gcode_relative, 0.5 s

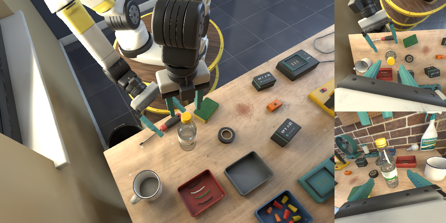R 496 164 115, 39 82 -42, 90 -43 0, 110. L 524 223 267, 0 0 -100, -48 88 0, 61. Camera 811 303 745, -47 -22 -85, -26 96 -11

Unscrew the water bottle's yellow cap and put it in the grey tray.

T1 G91 G1 X20.9 Y51.5 Z-21.8 A0.0 B0.0 C0.0 S92.0
T2 G91 G1 X-2.2 Y0.5 Z-14.4 A0.0 B0.0 C0.0 S48.0
